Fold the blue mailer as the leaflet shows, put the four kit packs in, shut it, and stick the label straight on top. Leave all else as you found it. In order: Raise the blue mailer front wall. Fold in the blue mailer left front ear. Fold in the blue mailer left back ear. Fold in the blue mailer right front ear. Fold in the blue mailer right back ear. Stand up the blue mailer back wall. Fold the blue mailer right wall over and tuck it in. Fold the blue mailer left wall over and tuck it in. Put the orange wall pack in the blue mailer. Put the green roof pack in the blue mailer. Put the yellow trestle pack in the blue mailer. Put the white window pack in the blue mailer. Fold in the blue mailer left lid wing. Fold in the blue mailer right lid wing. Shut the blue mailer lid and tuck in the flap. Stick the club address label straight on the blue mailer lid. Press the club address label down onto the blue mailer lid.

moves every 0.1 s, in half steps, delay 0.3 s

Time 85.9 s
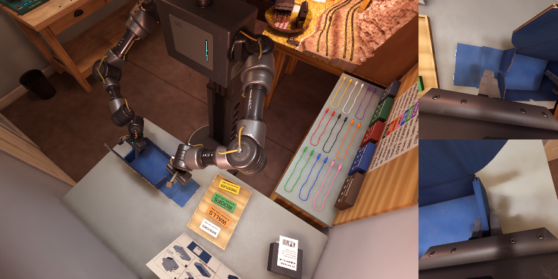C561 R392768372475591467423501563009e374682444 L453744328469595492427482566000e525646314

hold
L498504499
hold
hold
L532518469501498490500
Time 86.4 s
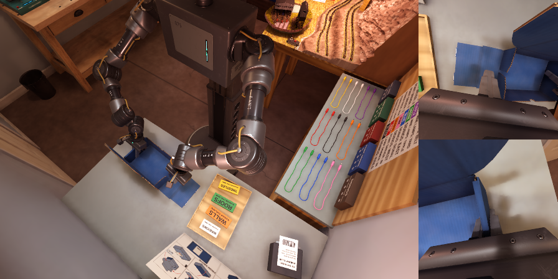C561 R392768372474591468423501563009e374682444 L453745327469595492427482566000e524646314

L562538443504498480500e515498497
L577556432504496474500e508506499
L569566438504496474500
L555584452504498474500
L540594463502498476500
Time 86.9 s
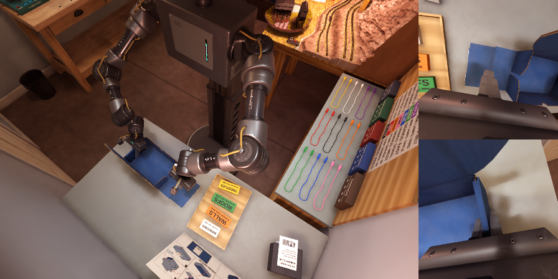C561 R392768372474591468423501564009e374682444 L462750320478597493425487565000e526646314

L520576483500498484500
L504548495
L496522502
L493510502
L490504505
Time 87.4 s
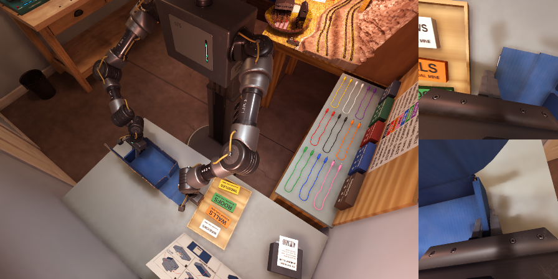C561 R392768372474591468423501564009e374683444 L473769311496600495422500563000e520656317

L486504507
L486504507
L488504508503500503500
L489502506511500512500
L490502505519500524500
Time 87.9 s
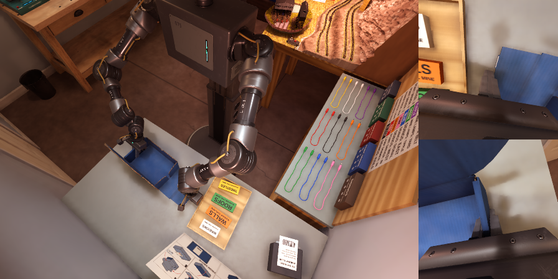C561 R392768372474591468423500563009e374683444 L472771312496600495422500563000e518658318

L491500508525500532500
L491498508527500533500
L489494506528500532500
L488488508526500531500
L485478508524500531500
